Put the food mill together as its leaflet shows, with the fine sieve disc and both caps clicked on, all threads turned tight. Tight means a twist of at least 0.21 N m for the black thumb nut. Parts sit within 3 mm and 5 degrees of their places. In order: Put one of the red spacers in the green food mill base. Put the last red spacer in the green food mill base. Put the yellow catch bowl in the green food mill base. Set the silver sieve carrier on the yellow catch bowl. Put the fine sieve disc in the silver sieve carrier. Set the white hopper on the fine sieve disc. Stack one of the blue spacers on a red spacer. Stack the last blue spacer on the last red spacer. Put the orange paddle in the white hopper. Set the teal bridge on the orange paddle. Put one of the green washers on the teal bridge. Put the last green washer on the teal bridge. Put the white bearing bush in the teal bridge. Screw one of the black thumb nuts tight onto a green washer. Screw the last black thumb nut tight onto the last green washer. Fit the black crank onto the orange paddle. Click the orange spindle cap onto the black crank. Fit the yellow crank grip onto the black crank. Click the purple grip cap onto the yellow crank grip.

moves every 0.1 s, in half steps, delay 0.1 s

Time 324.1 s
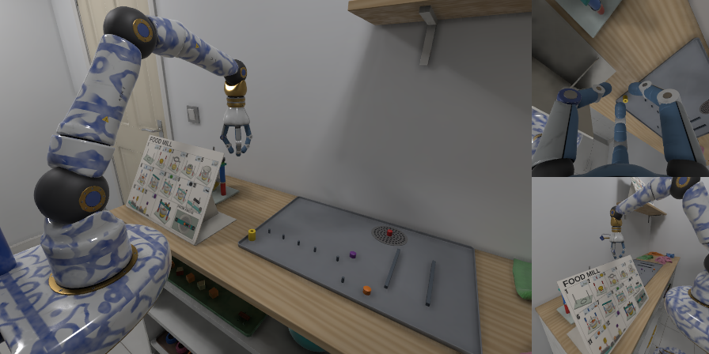C522 R476560463500600500594500466029t500477646i519511646m480511646e431479397

R584536406498480499500
R581540407498478499500
R581542409498480499500
R581544409501482498500
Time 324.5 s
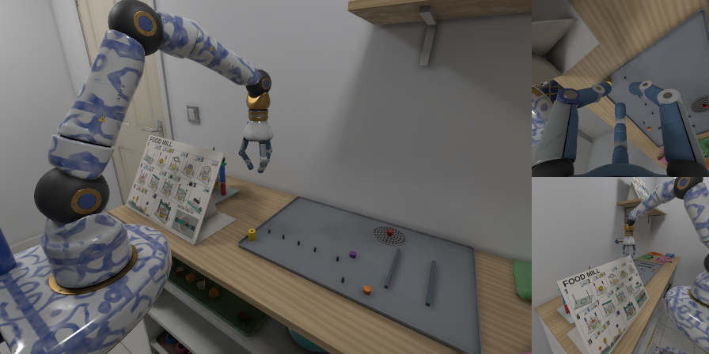C522 R495567442499600500598501479031t500476647i520512647m480512646e438478391

R581548409501482498500
R581548409498484499500
R581548409498484499500
R580546411501484498500
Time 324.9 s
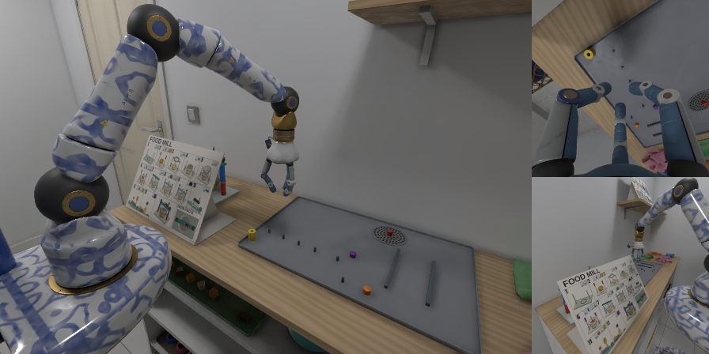C522 R512577422500600500600500493031t500476647i520512647m480512646e449481387

R579544408501484498500
R579546408498484499500
R580548411499484497500
R580548411501484498500
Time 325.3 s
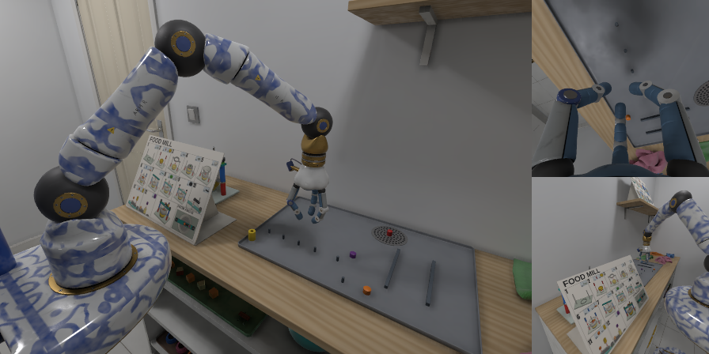C522 R532589399499600499600501507031t500476647i520512647m480512646e463489382

R581546409501484498500
R580546411501484498500
R574544417501484498500
R564538427499486497500
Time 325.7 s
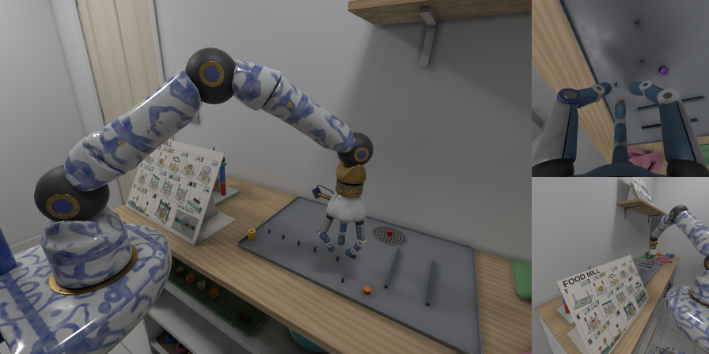C522 R548598381499600500598501518031t500476647i520512647m480512646e477501373

R544526449499492497500
R527514471501496498500
R513506487
R506502496498498499500
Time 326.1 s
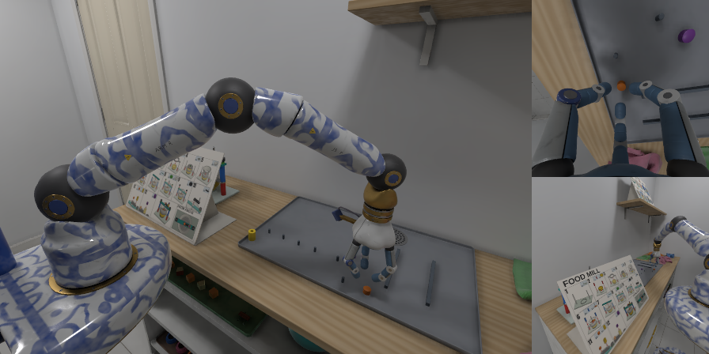C522 R560605366500600500596501527031t500476647i520512647m480512646e485512367

hold
hold
R500500500
hold
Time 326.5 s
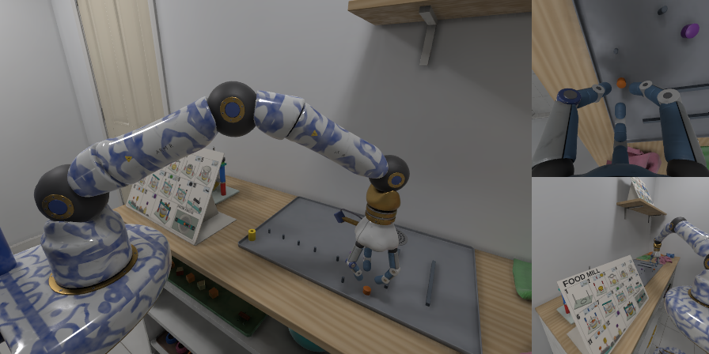C522 R561606366500600499596501528031t500476647i520512647m480512646e486513367

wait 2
R500508500
R503520499
R504536499
R504546499503500499500t500502500i499499500m502499500
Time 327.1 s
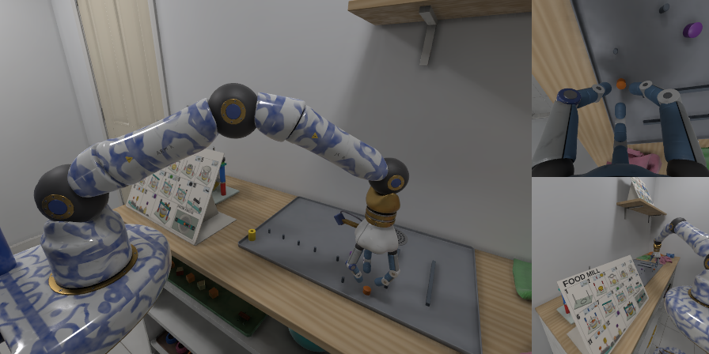C522 R561608366500600499596500528031t500476647i520512647m480512646e486514367

R503540499t500503499i496498499m503498499
R500528500t500502500i499499500m501499500
R500512500t500503499i496498499m503498499
Rt500500501i501500501m500500501
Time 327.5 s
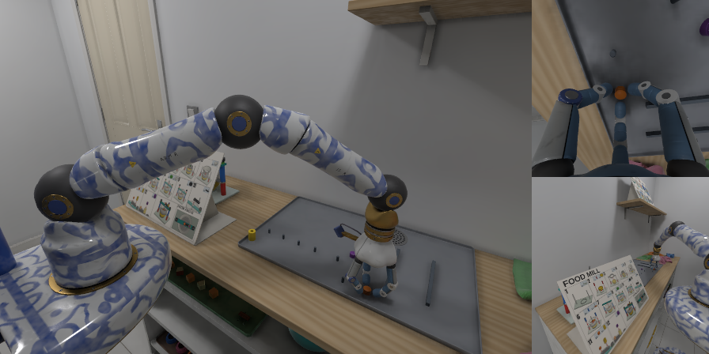C522 R562616366500600500596500528026t500479646i518510646m482511646e488519366

Ri501501500
R500500500t500501501i499499501m501500501
Rt500505500i496498500m504498500
Rt500506500m505497500
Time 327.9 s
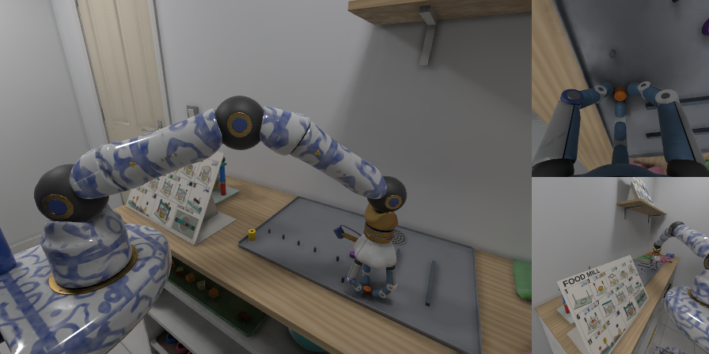C522 R562617366500600500596500528024t500480647i517510647m482510647e488519366

Rt500506500i495497500m505497500
Rt500505500i495497500m505497500
Rt500504498i495497497m505497497
Rt500507496i491495494m509495494
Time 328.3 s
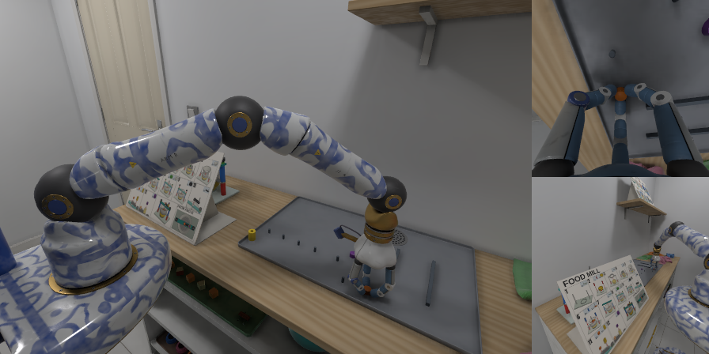C522 R562617366500600500596500528015t500485648i514508648m486508648e488519366

Rt500508495i489494493m511494493
Rt500509495m511494494
Ri489494494m511494494
hold
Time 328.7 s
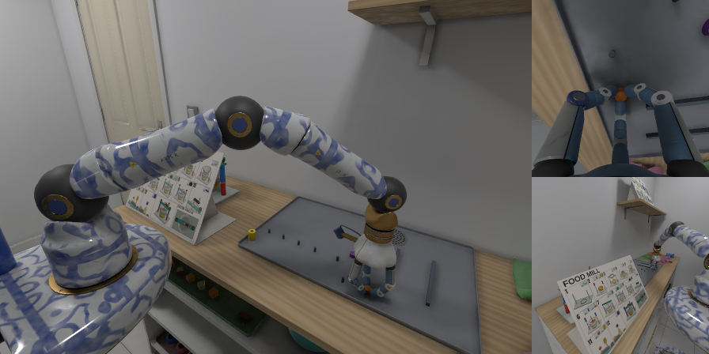C522 R562617366500600500596500528013t500486646i513507646m487507646e488519366

hold
R500484500
R494468504
R473456529500494500500
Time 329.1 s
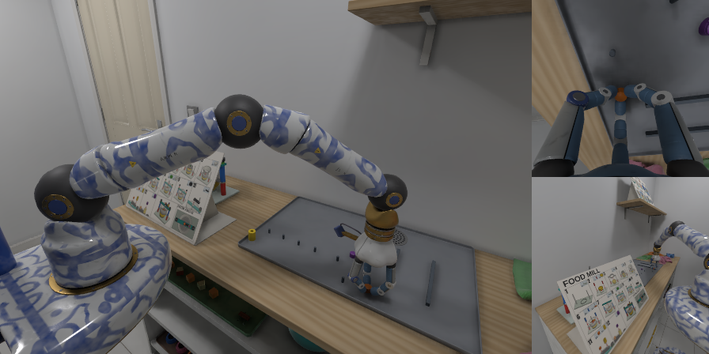C522 R562615366500600500596500528013t500487646i513507646m487508646e488518366

R452452556500486500500
R435448575499480502500
R426444585499478502500
R420444589499478502500
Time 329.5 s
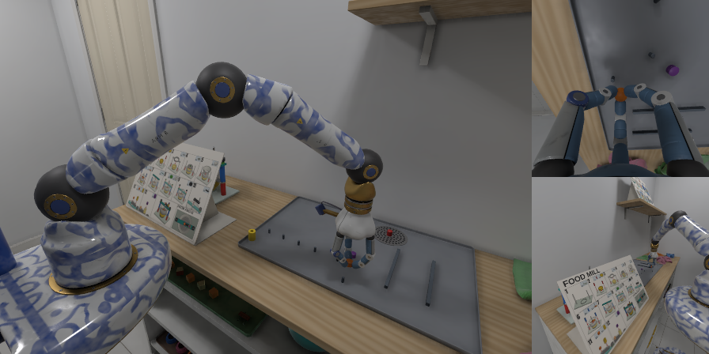C522 R551604379500600500592500538013t500487646i513507646m487508646e481505371

R419444591499476502500
R420444589499476502500
R420444589499478502500
R419444591499478502500
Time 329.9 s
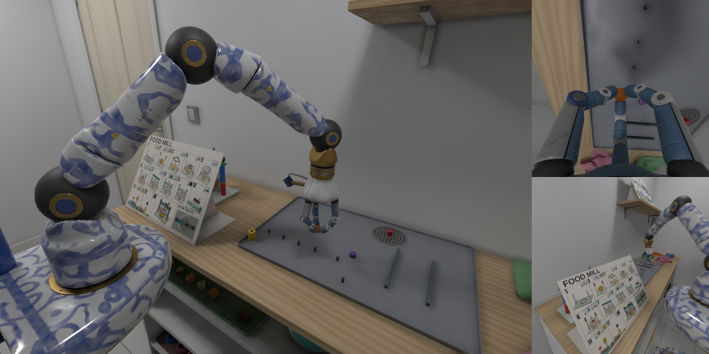C522 R533592398501600500584499554013t500487646i513507646m487508646e467491378

R422444590501476503500
R421444592501476503500
R420444589500478500500
R420446589500478500500
